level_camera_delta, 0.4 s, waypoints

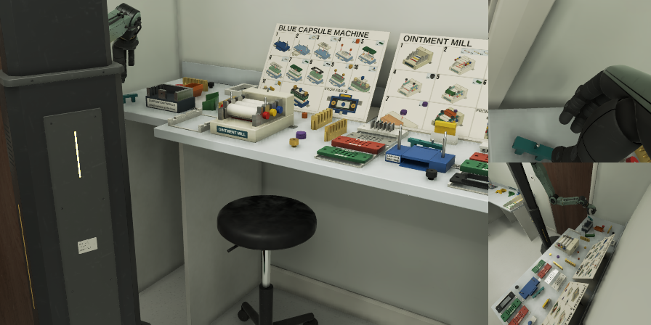R -432 432 2047, -5 99 10, -25 -11 96, 31, tips 19 31 149, 31 81 150, 8 80 150, -14 49 80. Base. Camera 533, 0 35 94, 100 1 0

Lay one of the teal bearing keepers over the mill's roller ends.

R498513504489477494498t500502500i500499500m500500500r500500499 B500500500
